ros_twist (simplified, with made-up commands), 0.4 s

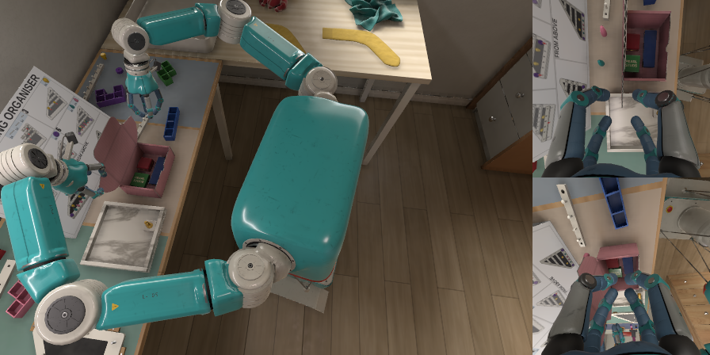R 528 -67 944, -1 32 -95, -75 63 22, 19, tips 0 -16 123, 16 0 123, 0 16 123, -16 0 123. L 553 181 935, 7 -30 -95, -54 -81 22, 45, tips 0 29 123, 29 0 123, 0 -29 123, -29 0 123. Base. Camera 15 337 1602, 15 -43 -89, -94 -33 0

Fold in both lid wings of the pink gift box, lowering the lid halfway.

right_twist: {linear: {x: 0.165, y: 0.034, z: -0.021}, angular: {x: -0.03, y: -0.01, z: 0.24}}
right_gripper: {position: 0.019}
right_thumb: {thumb_x: 0.000, thumb_y: 0.000, thumb_z: 0.000}
right_index: {index_x: 0.000, index_y: 0.000, index_z: 0.000}
right_middle: {middle_x: 0.000, middle_y: 0.000, middle_z: 0.000}
right_ring: {ring_x: 0.000, ring_y: 0.000, ring_z: 0.000}
left_twist: {linear: {x: 0.000, y: 0.000, z: 0.000}, angular: {x: 0.00, y: 0.00, z: 0.00}}
left_gripper: {position: 0.045}
left_thumb: {thumb_x: 0.000, thumb_y: 0.000, thumb_z: 0.000}
left_index: {index_x: 0.000, index_y: 0.000, index_z: 0.000}
left_middle: {middle_x: 0.000, middle_y: 0.000, middle_z: 0.000}
left_ring: {ring_x: 0.000, ring_y: 0.000, ring_z: 0.000}
cmd_vel: {linear: {x: 0.000, y: 0.000}, angular: {z: 0.000}}
